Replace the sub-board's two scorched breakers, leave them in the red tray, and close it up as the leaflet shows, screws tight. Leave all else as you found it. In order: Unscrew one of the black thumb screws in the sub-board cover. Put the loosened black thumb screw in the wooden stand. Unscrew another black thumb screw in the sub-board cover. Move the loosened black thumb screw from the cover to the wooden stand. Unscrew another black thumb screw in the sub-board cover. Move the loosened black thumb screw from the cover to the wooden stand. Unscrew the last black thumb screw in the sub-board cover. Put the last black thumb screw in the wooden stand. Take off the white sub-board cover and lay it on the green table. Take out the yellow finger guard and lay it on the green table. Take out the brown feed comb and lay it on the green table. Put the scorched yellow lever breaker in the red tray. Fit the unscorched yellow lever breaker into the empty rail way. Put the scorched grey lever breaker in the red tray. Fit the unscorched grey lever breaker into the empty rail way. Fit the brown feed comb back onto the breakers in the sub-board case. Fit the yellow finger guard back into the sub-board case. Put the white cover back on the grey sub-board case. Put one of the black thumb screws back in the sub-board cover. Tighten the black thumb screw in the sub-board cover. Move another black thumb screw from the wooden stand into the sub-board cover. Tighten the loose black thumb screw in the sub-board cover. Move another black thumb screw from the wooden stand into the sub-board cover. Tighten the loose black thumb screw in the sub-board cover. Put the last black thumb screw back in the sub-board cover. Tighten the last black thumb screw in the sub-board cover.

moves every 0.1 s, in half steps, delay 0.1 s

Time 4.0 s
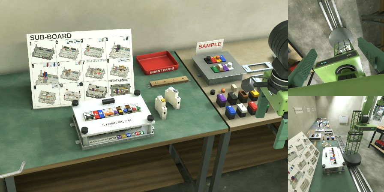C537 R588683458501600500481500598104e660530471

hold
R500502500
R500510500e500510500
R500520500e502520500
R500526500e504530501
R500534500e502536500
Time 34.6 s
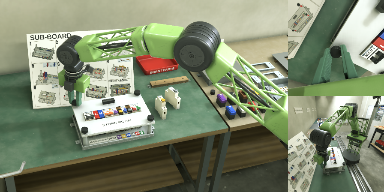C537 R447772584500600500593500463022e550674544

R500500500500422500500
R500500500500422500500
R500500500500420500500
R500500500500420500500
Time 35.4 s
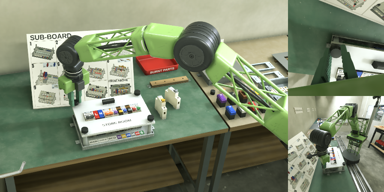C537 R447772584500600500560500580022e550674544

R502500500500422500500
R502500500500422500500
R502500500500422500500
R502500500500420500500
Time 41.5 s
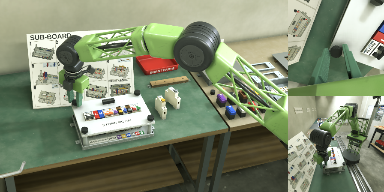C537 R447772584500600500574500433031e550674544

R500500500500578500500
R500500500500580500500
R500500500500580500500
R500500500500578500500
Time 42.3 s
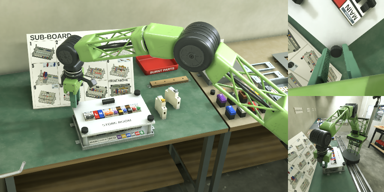C537 R447772584500600500480500402031e550675544

hold
R500500500500466500479
R500500500500432500500
R500500500500422500500
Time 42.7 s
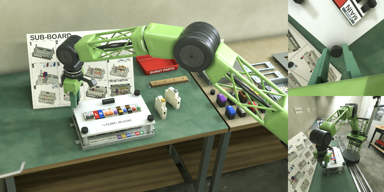C537 R447772584500600500498500400025e550674544

R500500500500420500500
R500500500500420500500
R500500500500422500500
R500500500500422500500
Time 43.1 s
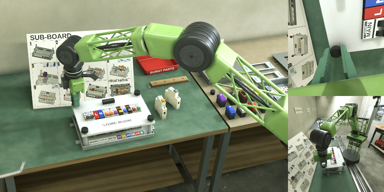C537 R447772584500600500549500413022e550674544

R500500500500420500500
R500500500500420500500
R500500500500422500500
R500500500500422500500
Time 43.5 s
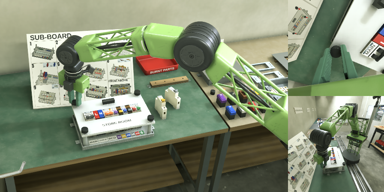C537 R447772584500600500593500463022e550674544

R500500500500420500500
R500500500500420500500
R502500500500422500500
R502500500500422500500
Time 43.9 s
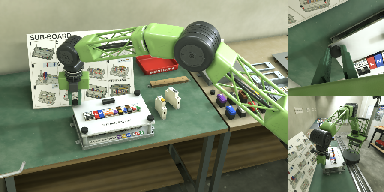C537 R447772584500600500597500523022e550674544

R500500500500420500500
R500500500500420500500
R502500500500422500500
R502500500500422498500
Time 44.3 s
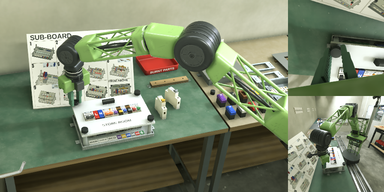C537 R447772584500600500566500575022e550674544

R502500500500420498500
R502500500500420500500
R502500500500422500500
R502500500500422498500
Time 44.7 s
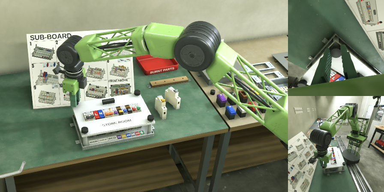C537 R447772584499600500511500599022e550674544

R502500500500420498500
R502500500500420500500
R502500500500422500500
R502500500500422498500
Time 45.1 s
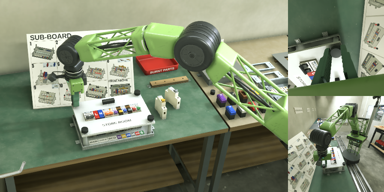C537 R447772584499600500459500591022e550674544

R502500500502420498500
R502500500500420500500
R502500500500422500500
R502500500502422500500
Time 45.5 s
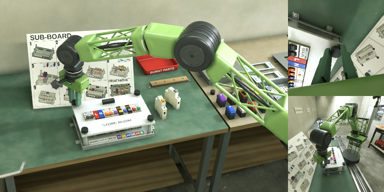C537 R447772584500600499414500552022e550674544

R502500500500420500500
R502500500500420500500
R502500500502422500500
R502500500500422500500
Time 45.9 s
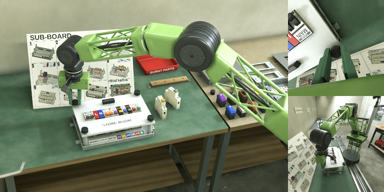C537 R447772584500600500401500486022e550674544

R502500500500420500500
R502500500500420500500
R500500500500422500500
R500500500500426500510
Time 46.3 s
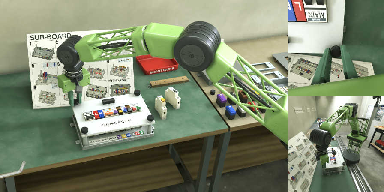C537 R447772584500600500427500432022e550674544

R502500500500454500508
hold
hold
R498500500500500500500
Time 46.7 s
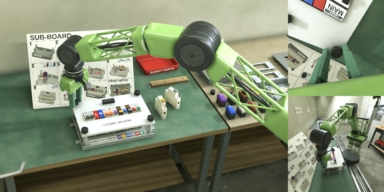C537 R448772584500600500449500414031e550674544

hold
hold
hold
R500500500500534500500
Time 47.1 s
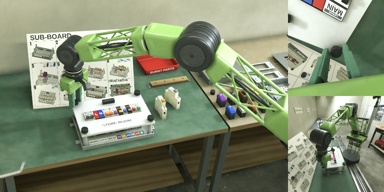C537 R447772584500600500449500414031e550674544

R500500500500568500500
R500500500500578500500
R500500500500578500500
R500500500500580500500
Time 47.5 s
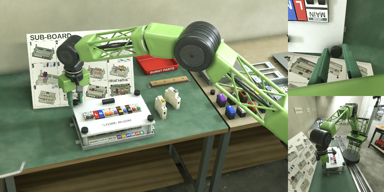C537 R447772584500600500411500454031e550674544

R500500500500580500500
R500500500500578500500
R500500500500578500500
R500500500500580500500
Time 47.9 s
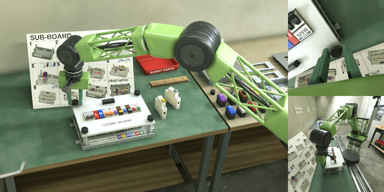C537 R447772584500600500401500514031e550674544

R500500500500580500500
R500500500500578500500
R500500500500578500500
R500500500500578500500
